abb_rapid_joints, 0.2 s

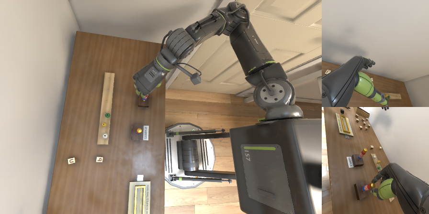R joints 37 79 -29 124 87 -64 -1, 405 -284 108, 1 0 -100, 77 64 0, 4, tips 12 33 125, 18 59 127, 7 45 70, -9 41 62, -22 41 56. L joints 52 25 -14 92 70 -74 68, 591 108 259, -1 -95 -30, -97 -7 24, 96, tips 15 12 123, 21 -106 124, 4 -106 125, -13 -107 122, -28 -104 102. Torso joints 355. Camera 480 -100 662, -22 -22 -95, -98 5 21
T_ROB_R: MoveAbsJ [36.7,78.7,-29.4,123.6,86.6,-64.2,-0.7], vmax, fine, tool0;
T_ROB_R: g_MoveTo 3.8;
T_ROB_R: Set_thumb [11.7,33.0,125.0];
T_ROB_R: Set_index [17.9,58.6,126.6];
T_ROB_R: Set_middle [6.6,45.0,69.8];
T_ROB_R: Set_ring [-9.4,40.9,62.4];
T_ROB_R: Set_little [-21.7,40.8,55.7];
T_ROB_L: MoveAbsJ [51.7,25.5,-13.8,91.9,70.5,-74.0,67.9], vmax, fine, tool0;
T_ROB_L: g_MoveTo 96.0;
T_ROB_L: Set_thumb [15.0,12.0,123.1];
T_ROB_L: Set_index [21.1,-105.6,124.2];
T_ROB_L: Set_middle [4.0,-106.2,125.3];
T_ROB_L: Set_ring [-12.6,-106.9,121.5];
T_ROB_L: Set_little [-28.1,-104.4,102.2];
Set_torso [355.4];

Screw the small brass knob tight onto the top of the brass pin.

T_ROB_R: g_MoveTo 0.0;
T_ROB_R: Set_thumb [16.8,37.7,122.9];
T_ROB_R: Set_index [16.5,54.3,125.1];
T_ROB_R: Set_middle [6.6,44.9,69.8];
T_ROB_R: Set_ring [-9.4,40.9,62.5];
T_ROB_R: Set_little [-21.5,40.8,55.8];
